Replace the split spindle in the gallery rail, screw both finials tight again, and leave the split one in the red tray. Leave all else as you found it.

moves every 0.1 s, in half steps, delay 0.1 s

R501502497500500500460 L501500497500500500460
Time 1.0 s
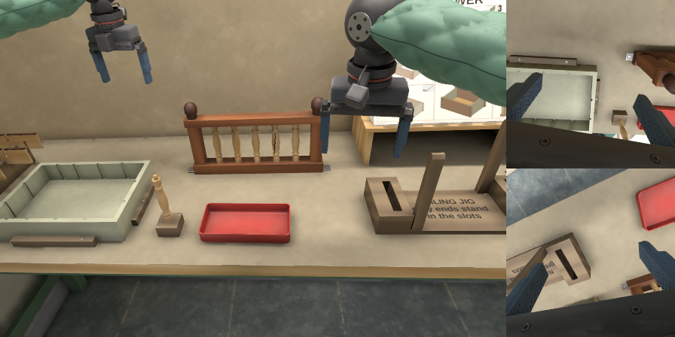C536 R542585372500600500403500524110e616551270 L416574450500600500597500476110e318537379

R500502504500514500460 L507500497500528500460
R500500515500534500460 L514502496500572500460
R497498532500548500460 L523504494500600500460e498518505
R496496548500552500469 L532504492500608500467e503516505
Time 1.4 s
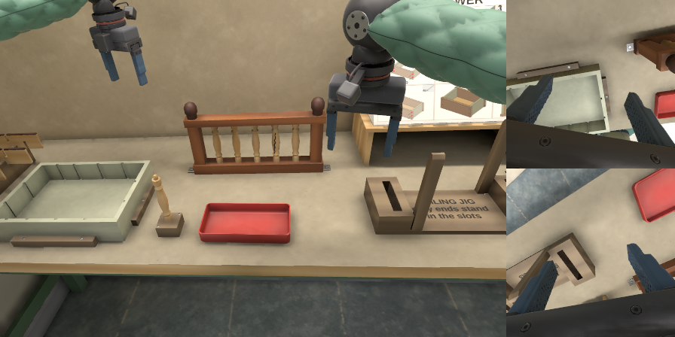C536 R541585375500600500408500539074e615551271 L418574450500600500584500446076e319538380

R493494565500552500500 L544504491500612500500e510516508
R491494581501552502500 L550508488500610500500e514520511
R489490600503554501500 L561506485502612499500e522518514
R488490609502552499500 L566510485502610499500e527520516
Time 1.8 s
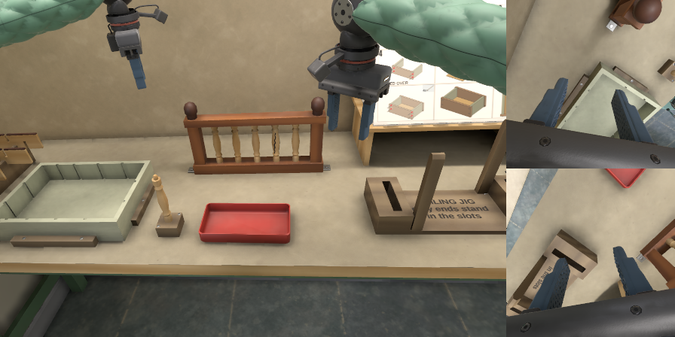C536 R539583390500600499430500571054e610548283 L427575448500600500520500402054e324540383

R485488617502552499500 L572508484500610500500e532520516
R486490619502552499500 L572508484500610500500e534522517
R487490611502552499500 L568510484500610500500e531520514
R488490603502552499500 L561508485502610499500e527516512
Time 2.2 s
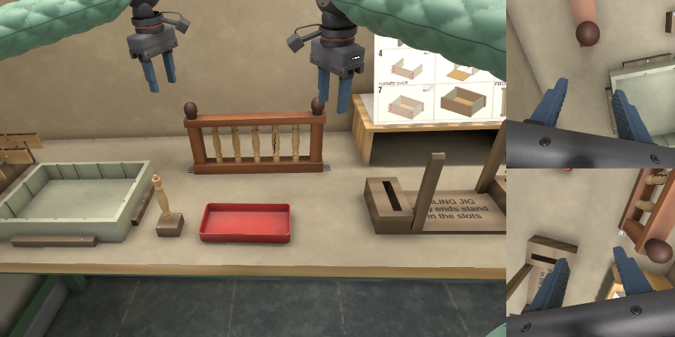C536 R537581415500600499461501592054e599543301 L441577446500600499443500418054e334543387

R490490588502552499500 L553506487502612499500e522516510
R492492570502552499500 L543504489502610499500
R495492551502552499500e447482553 L535504490500610500500
R497496537502554499500e455482541 L527504492500610500500
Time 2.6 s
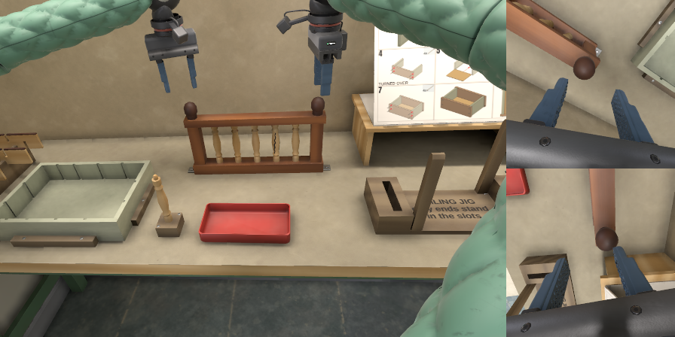C536 R534579433500600499499501600054e588540316 L452578444500600500401500483054e343546389

R500498520502540499500 L519502493500584500500
R501500506502518499500 L509500496500540500500
hold
L499500498502500499500
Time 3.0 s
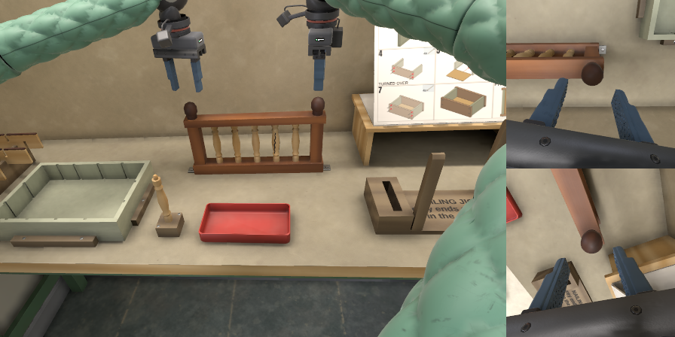C536 R534579437500600500521500598054e584538319 L455579443500600500405500531054e346548391

hold
hold
hold
R503502497 L503500497
R505502496 L505500496
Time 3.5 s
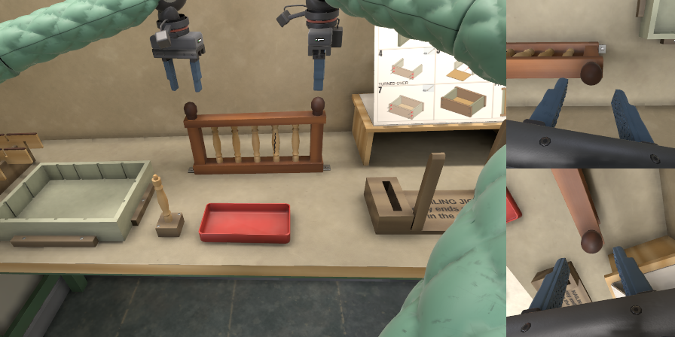C536 R534579437500600500521500598054e584538319 L454579443500600500405500530054e346548391

R505502496 L505500496
hold
hold
R501514497 L501514497
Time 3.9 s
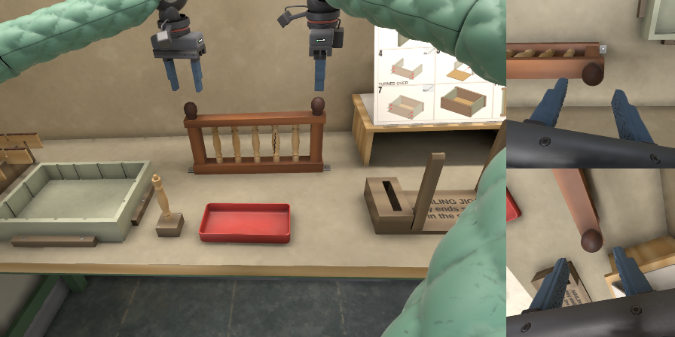C536 R534579436500600500521500598054e584538319 L455579443500600500405500530054e346548391

R502528499 L501526497
R502534499 L501534497e478518499
R502534499 L501534497e478516499
R501532497501500502500 L501532497
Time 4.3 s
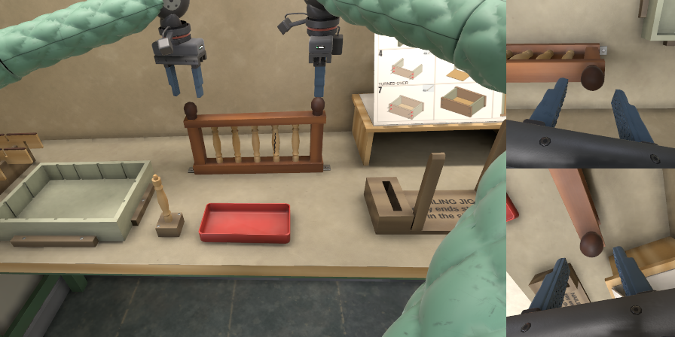C536 R534583437501600500521500598054e584540319 L455583443500600500405500530054e345550391

R499534498 L501532497
R500534500 L501532497
R502534499 L501532497
R502532499 L501530497
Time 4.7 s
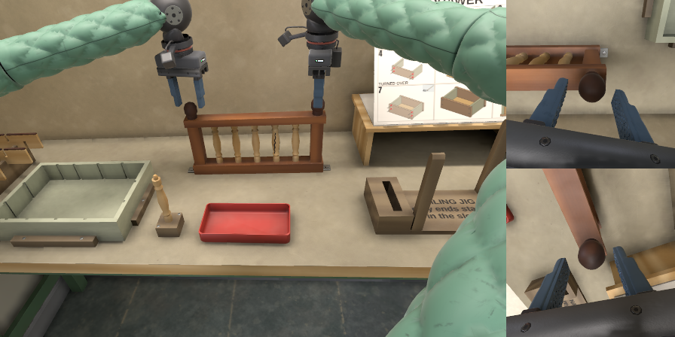C536 R534590437500600500521500598054e585544320 L454590443500600500405500530054e344553391

R501530497e485500516 L501530497
R501520497e485500516 L501520497
R502508499e483498516 L501510497
hold
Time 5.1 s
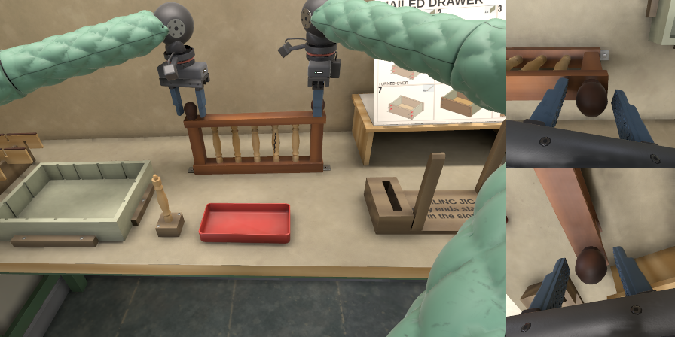C536 R534596437500600500521500598054e586545320 L454596443500600500405500530054e343556392

hold
hold
R503502497500500500466 L502500499500500500466
hold
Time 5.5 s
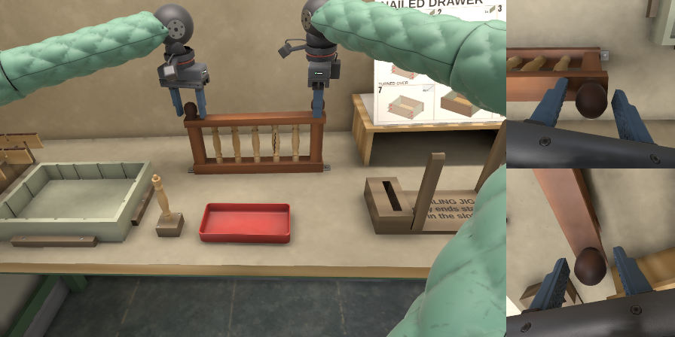C536 R534596437500600500521500598054e586546320 L454596443500600500405500530054e343557392

hold
hold
hold
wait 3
R501500497500454500500 L503500497500454500500e486498498
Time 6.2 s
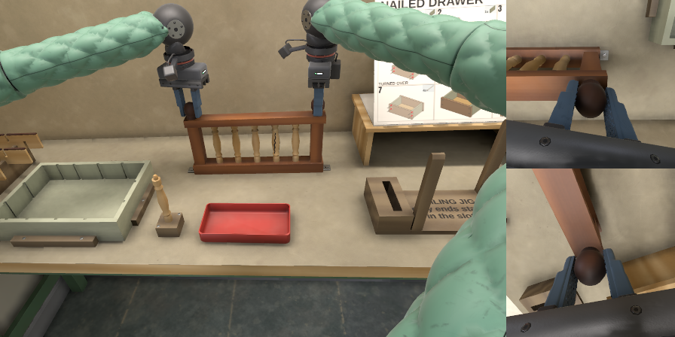C536 R534596437500600500521500598031e586546320 L454596443500600500405500530030e343557392

R501500497500408500500 L503500497500408500500
R501500497500386500500 L503500497500386500500e485492496
R501500497500382500500e484508518 L503500497500382500500
R500500496500384500500 L503500497500384500500
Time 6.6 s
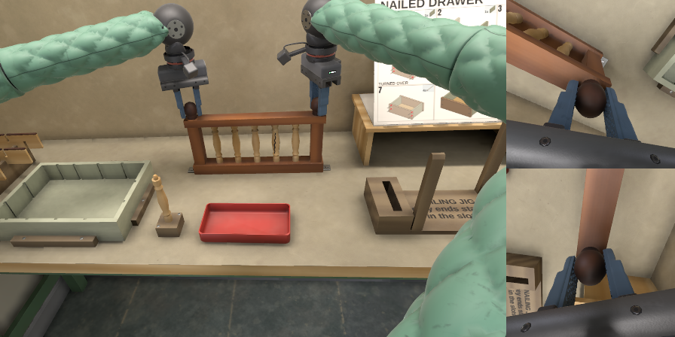C536 R534596437500600500460500592031e586548320 L454596443500600500405500469030e343555391

R500500496500384500500 L503500497500384500500e485496496
R500500496500384500500e486510517 L503500497500386500500
R502500495500384500500 L503500497500386500500
R502500495500382500500e486506517 L501500497500382500500e485496496
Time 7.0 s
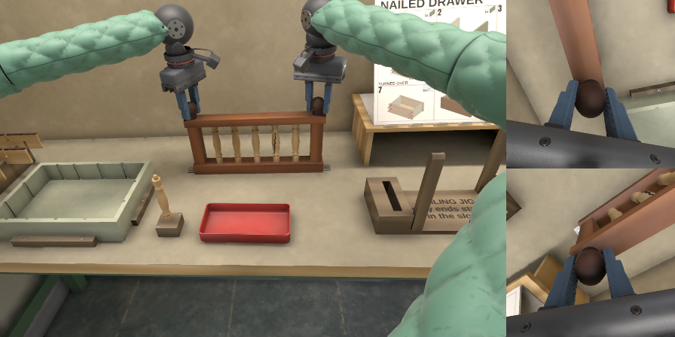C536 R534596437500600500405500532031e587550320 L454596443500600500459500409030e343552391

R502500495500384500500 L501500497500382500500
R502500495500384500500e484504518 L501500497500384500500e485494496
R504500494500384500500 L503500497500386500500
R505500496500382500500e485504516 L503500497500384500500e484492494
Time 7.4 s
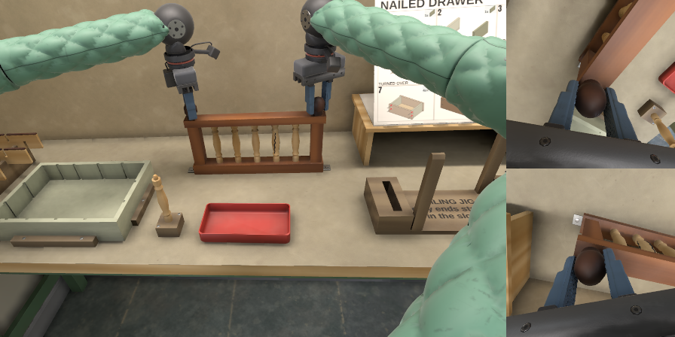C536 R534596437500600500413500450031e587552321 L454596443500600500541500409030e343550391

R505500496500386500500 L503500497500386500500
R505500496500386500500e484504518 L503500497500384500500e484492494
R505500496500386500500 L503500497500386500500
R505500496500384500500e484502518 L503500497500384500500e484490494
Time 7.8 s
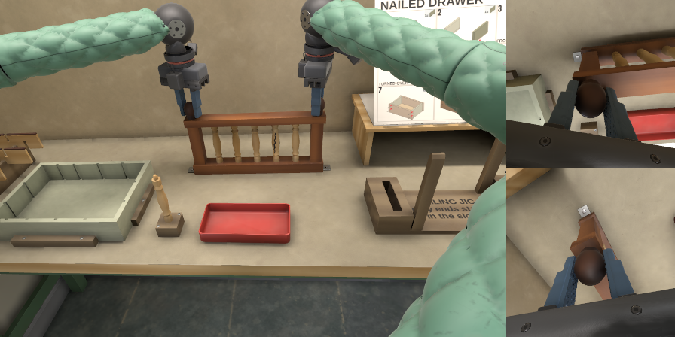C536 R534596437500600500478500403031e587554321 L454596443500600500595500469030e343546390

R505500497500382500500 L503500497500384500500
R505500497500382500500e484502518 L503500497500384500500e486488493
R505500497500382500500 L503500497500382500500
R505500497500384500500e483502516 L503500497500382500500e481490493
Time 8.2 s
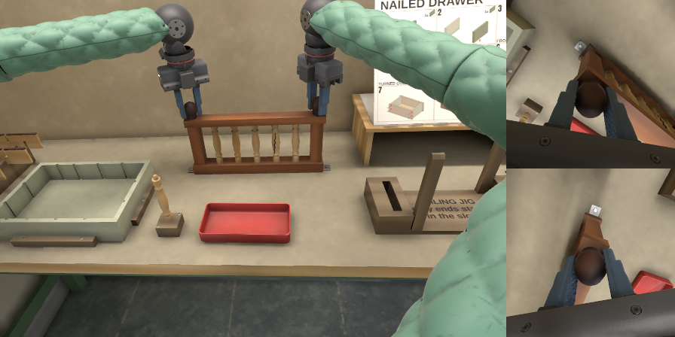C536 R534596437500600500558500419031e587556321 L454596443500600500586500550030e344543389

R505500497500386500500 L503500497500386500500
R505500497500386500500e483500516 L503500497500386500500e486486493
R504500498500394500512 L503500497500394500512
R504500498500430500500 L503500497500432500500
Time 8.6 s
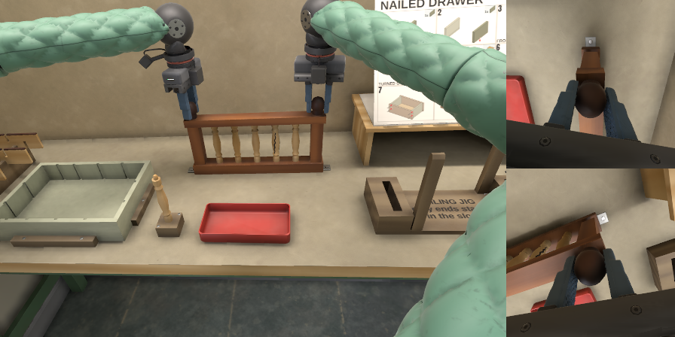C536 R534596437500600500599500487031e587558321 L454596443500600500521500598030e344539388

R504500498500482500500 L503500497500482500500
R502500499500544500500e485490516 L501500497500544500500e482512499
R500500500500590500500 L499500498500590500500
R499500498500610500500e484486514 L499500498500612500500e482526504
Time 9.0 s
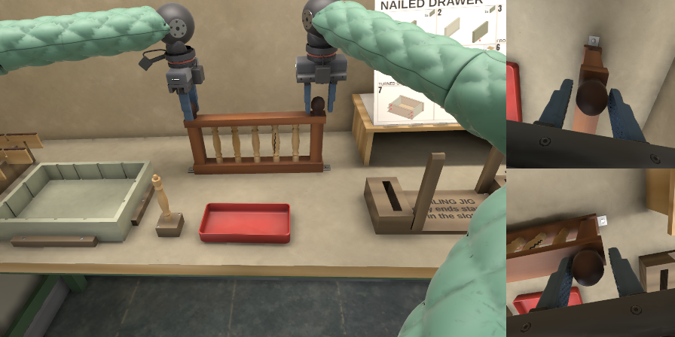C536 R534596437500600500599500486043e587558321 L454596443500600500524500597042e344538388

R501502497500614500500 L502502499500614500500
R503500497500614500500e486488513 L504498498500614500500e486522502
R503502497500614500500 L503500497500614500500
R503500497500616500500e484486514 L501500497500616500500e481524502
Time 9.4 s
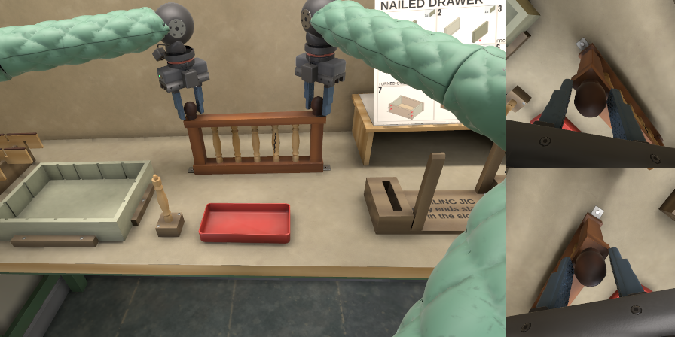C536 R534596437500600500565500424043e587557321 L454596443500600499582500558042e344542389

R501500497500616500500 L501502497500616500500
R502500499500616500500e484486514 L502498499500616500500e482520499
R502502499500618500500 L501502497500618500500
R501500497500616500500e484484514 L501500497500614500500e485520500
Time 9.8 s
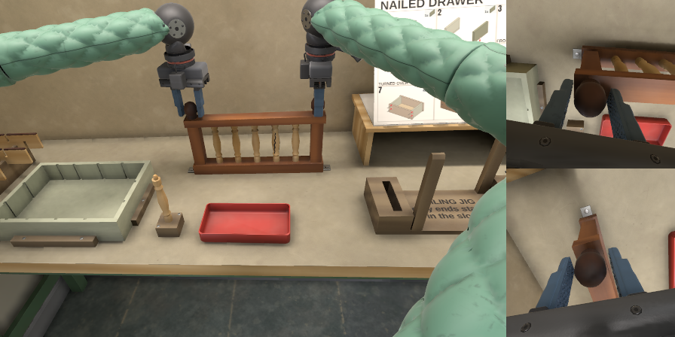C536 R534596437500600500477500403043e587555321 L454596443500600500595500467042e343546390

R501502497500614500500 L501500497500614500500
R501500497500616500500e484484512 L504498498500616500500e485520500
R503502497500616500500 L504502498500616500500
R503500497500614500500e484484514 L501502497500614500500e482518499
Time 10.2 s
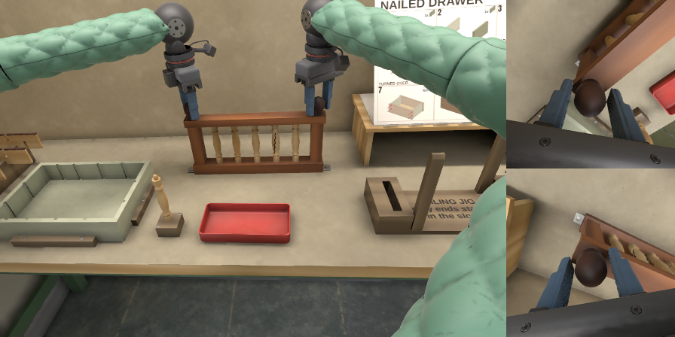C536 R534596437500600500412500452043e587553321 L454596443500600500540500408042e343549390

R502500499500616500500 L501500497500616500500
R499498498500614500500e483484515 L501498497502614499500e482516499
R501502497500616500500 L501502497500616500500
R503502497500614500500e484484512 L502500499500614500500e484518499
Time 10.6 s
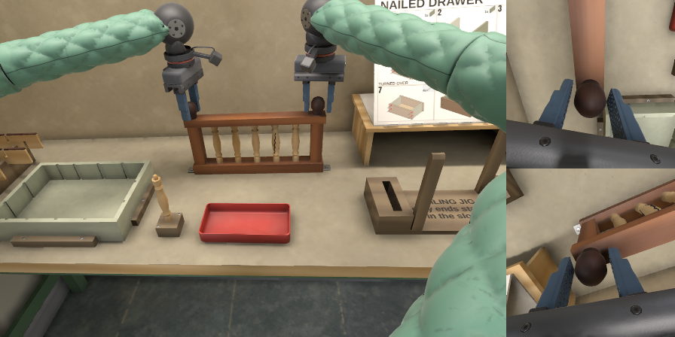C536 R534596437500600500406500533043e586551321 L454596443500600500458500409042e343552391

R503502497500616500500 L504500498500616500500
R501500497500616500500e484482512 L503500497500616500500e484516499
R502500499502614499500 L501500497500614500500
R502500499502616499500e482480513 L501500497500618500500e481514498
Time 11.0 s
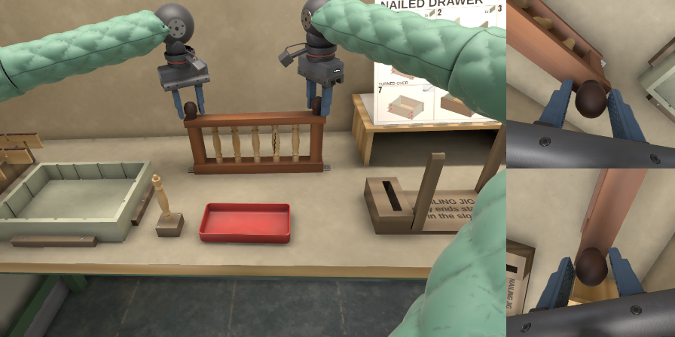C536 R534596437500600499462501592043e586548320 L454596443500600500404500470042e343554391

R501502497501606502477 L501502497500606500477
R501500497501570502500 L501500497500568500500
R503500497500518500500 L504500498500518500500
R501500497500456500500e483496516 L504500498502456499500e483498497
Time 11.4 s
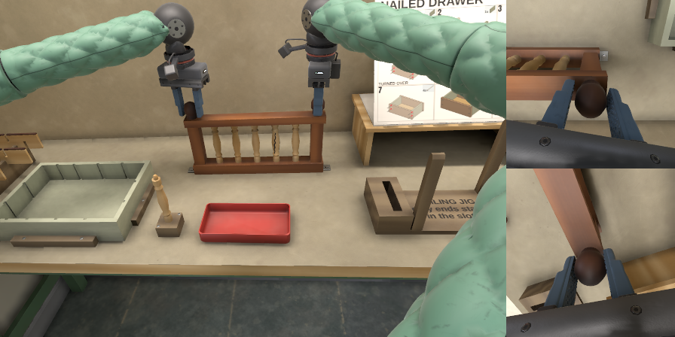C536 R534596437500600500521500598031e586546320 L454596443500600500405500530032e344556392

R501500497500410500500 L504500498502410499500
R501500497500388500500e486508517 L504500498500388500500e482494495
R501500497500384500500 L504500498500384500500
R501500497500384500500e486508517 L502500499500382500500e482494495
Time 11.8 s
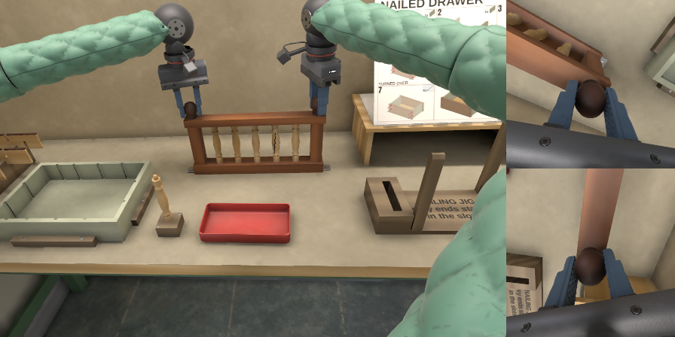C536 R534596437500600500460500592031e586548320 L454596443500600500405500469031e343555391

R501500497500384500500 L501500497501382502500
R503500497500384500500e485506516 L501500497501384502500e482494495
R502500495500384500500 L501500497501384502500
R502500495500382500500e485506516 L501500497501382502500e482492495
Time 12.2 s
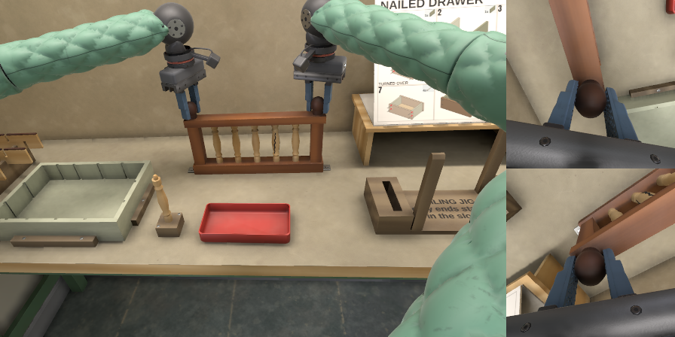C536 R534596437500600500405500532031e586550321 L454596443500600500459500409031e343552391

R503500497500382500500 L501500497501382502500
R503500497500384500500e486504517 L501500497501384502500e486490493
R505500496500386500500 L501500497501384502500
R505500496500386500500e485504516 L501500497501386502500e484488494
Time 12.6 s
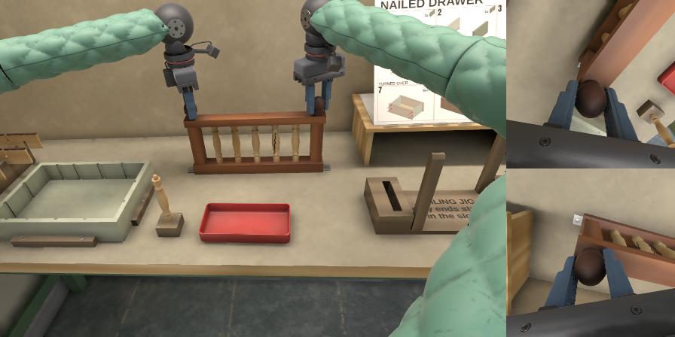C536 R534596437500600500413500450031e587553321 L454596443500600500541500409031e343550390

R505500496500386500500 L501500497501386502500
R505500496500384500500e485502516 L501500497501382502500
R505500496500386500500 L503500497501386502500
R505500496500386500500e484504518 L503500497500386500500e484490494
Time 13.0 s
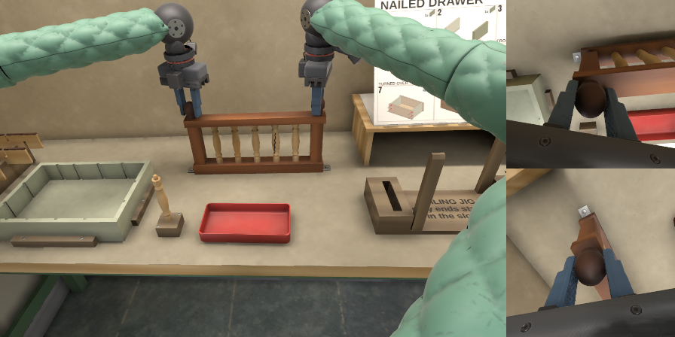C536 R534596437500600500479500402031e587554321 L454596443500600500596500470031e343547390

R505500497500386500500 L503500497498386501500
R505500497500384500500e484502518 L502500495498384501500e486486493
R504500498500386500500 L503500497500386500500
R504500498500384500500e482504519 L503500497500384500500
